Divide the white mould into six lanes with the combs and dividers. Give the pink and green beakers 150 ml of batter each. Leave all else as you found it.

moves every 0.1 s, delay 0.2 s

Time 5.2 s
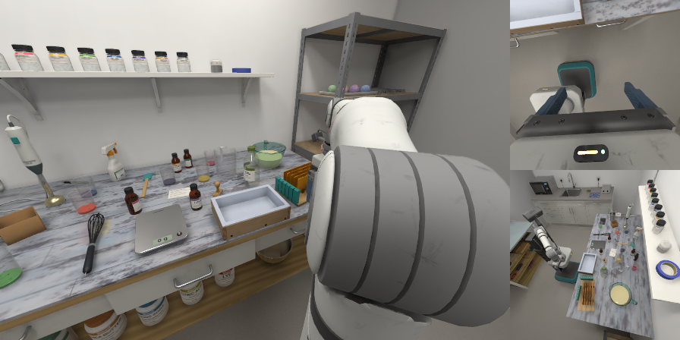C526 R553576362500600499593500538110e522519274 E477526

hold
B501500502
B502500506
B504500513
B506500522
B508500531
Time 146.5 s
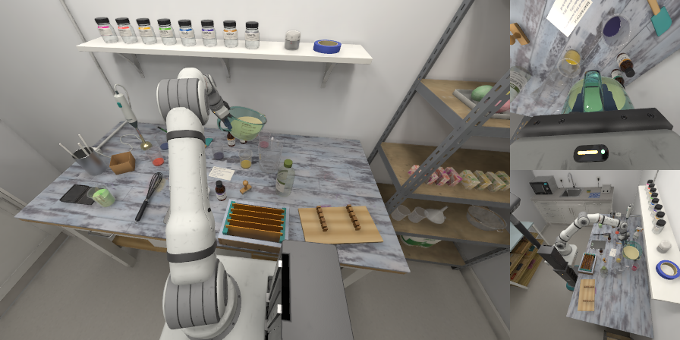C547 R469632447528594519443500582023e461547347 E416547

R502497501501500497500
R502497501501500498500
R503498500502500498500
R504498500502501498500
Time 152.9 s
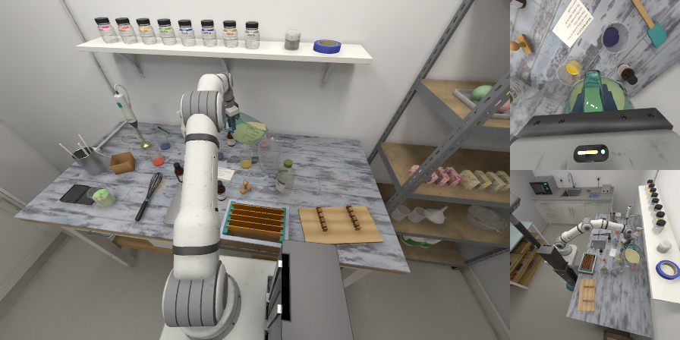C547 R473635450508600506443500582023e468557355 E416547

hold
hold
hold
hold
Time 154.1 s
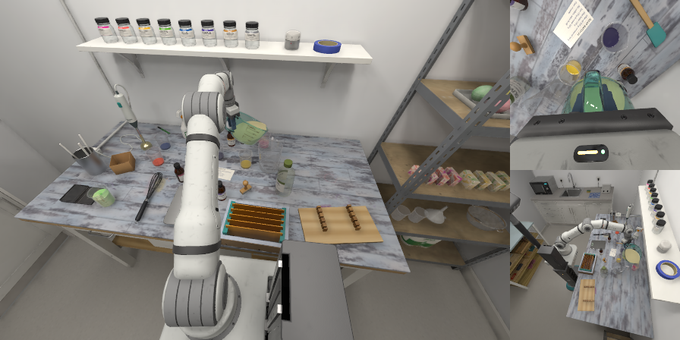C547 R473635450507600504444500583023e469558355 E416547

hold
hold
hold
hold
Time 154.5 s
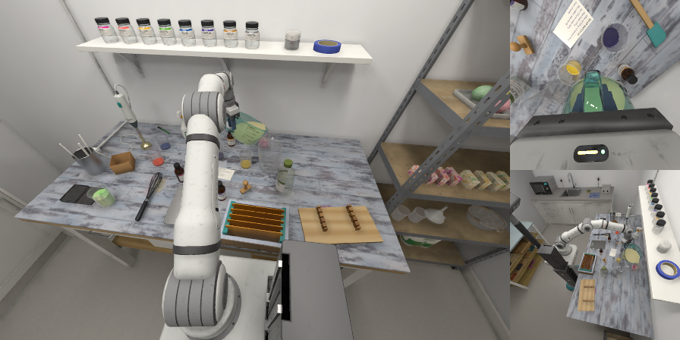C547 R473635450507600505443500582023e469558355 E416547

hold
R501494500
R501493500
R501493500502500497500
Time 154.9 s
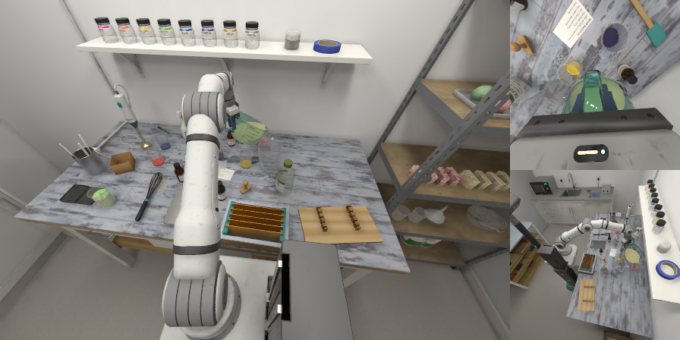C547 R473635450507600505443500583023e469558355 E416547

hold
hold
R501494500
hold
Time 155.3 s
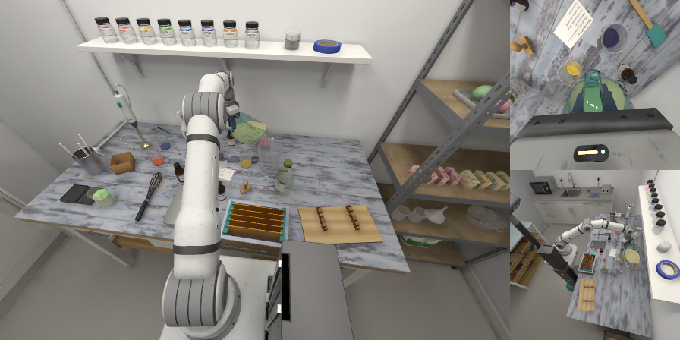C547 R473634450506600504443500582023e469558355 E416547

hold
hold
hold
R501494500
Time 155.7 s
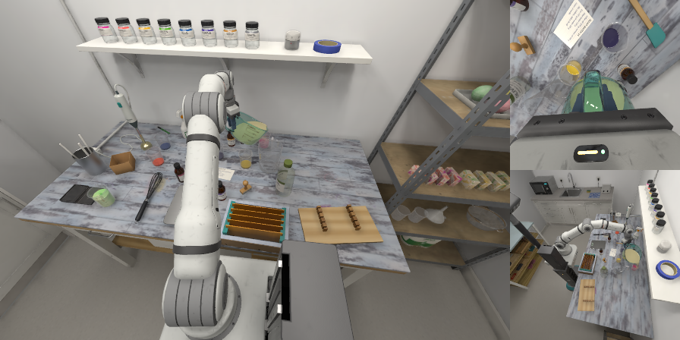C547 R473634450506600504443500582023e469558355 E416547

hold
R501493500502500497500
hold
hold
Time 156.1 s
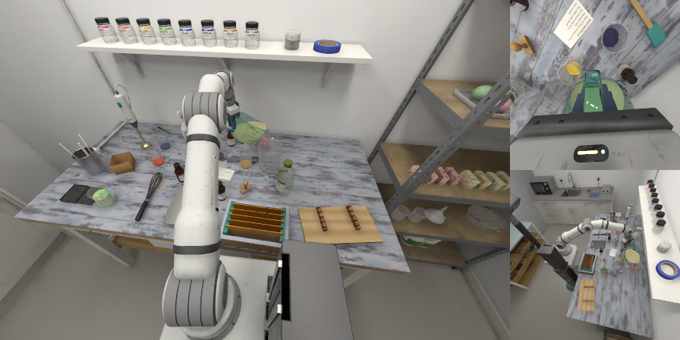C547 R473634450506600504443500582023e469558356 E416547

hold
hold
hold
hold
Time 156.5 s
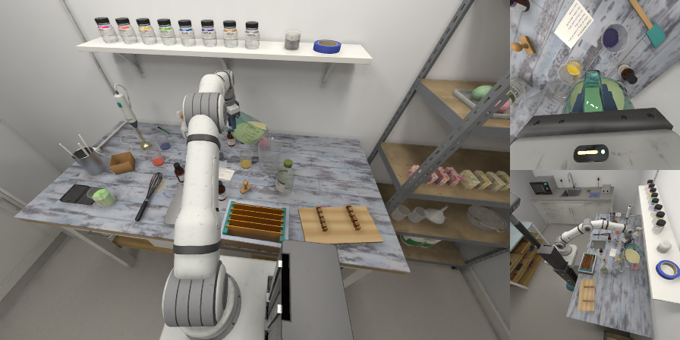C547 R473634450506600504443500582023e469558356 E416547

hold
hold
hold
hold
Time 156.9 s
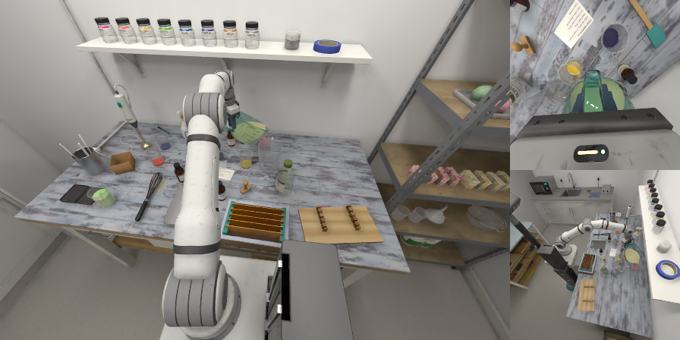C547 R473634450506600504443500582023e469558356 E416547

hold
hold
R501494500
hold
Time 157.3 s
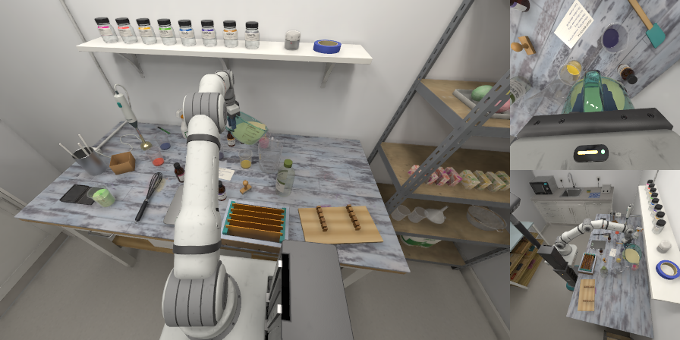C547 R473634450506600504443500582023e469558356 E416547

R501494500503500497500
hold
hold
hold
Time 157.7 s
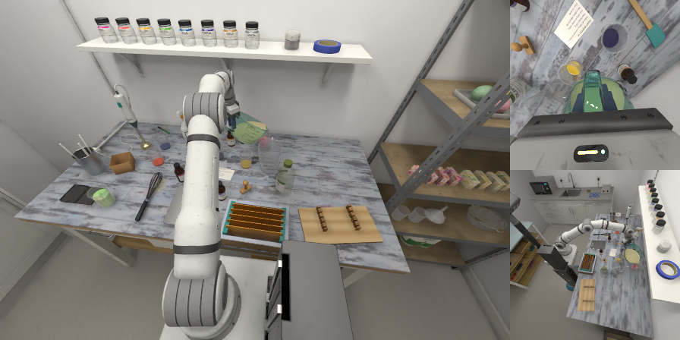C547 R473634450505600504443500582023e469558356 E416547

hold
hold
hold
hold
